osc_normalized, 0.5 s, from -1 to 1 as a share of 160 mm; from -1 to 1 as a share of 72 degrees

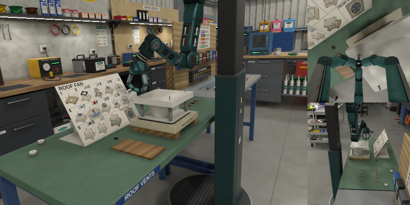R 231 341 998, 0 0 -100, -89 -46 0, 16, tips 0 -17 136, 14 8 136, -14 8 136. Base. Camera -395 1247 1233, 51 -82 -26, -86 -51 -6

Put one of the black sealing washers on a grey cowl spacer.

[0.031, -0.021, -0.035, 0.000, 0.000, 0.000, 0.99, 0.000, 0.000, 0.000, 0.000, 0.000, 0.000, 0.000, 0.000, 0.000, 0.000, 0.000, 0.000]
